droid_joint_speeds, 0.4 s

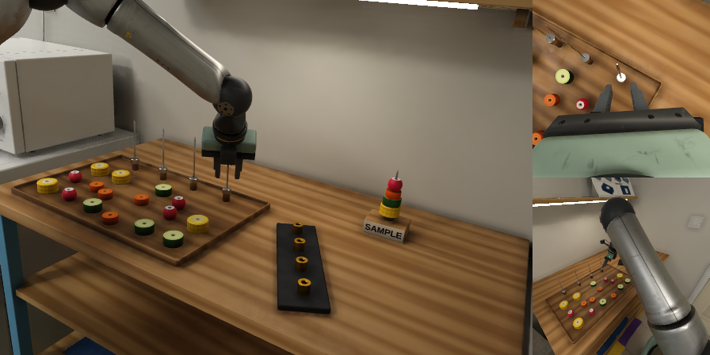R joints 14 47 -32 86 63 59 75, 624 -270 91, 42 27 -87, 54 -84 0, 33. Torso joints 534. Base. Camera -179 -795 454, 82 44 -36, 49 -86 8

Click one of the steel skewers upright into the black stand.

[-0.01, 0.02, 0.01, -0.01, 0.01, -0.01, 0.01, 0.70, 0.000, 0.000, 0.000, 0.000]
